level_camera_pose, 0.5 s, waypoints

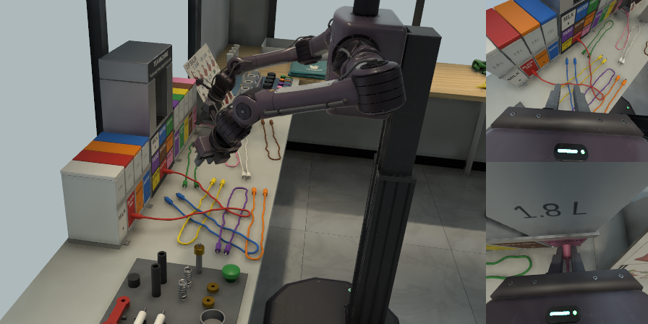R -144 795 2008, -50 86 8, 14 -1 99, 14. L -74 604 1246, -37 74 57, 84 1 54, 24. Base. Camera 1620, 2 44 90, 100 -5 0
R464699752450586508514499599014 L482651562463574557584501554024 B500500500

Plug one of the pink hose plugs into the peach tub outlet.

R460698752445583509516500599000 L481651562463574557584501554024
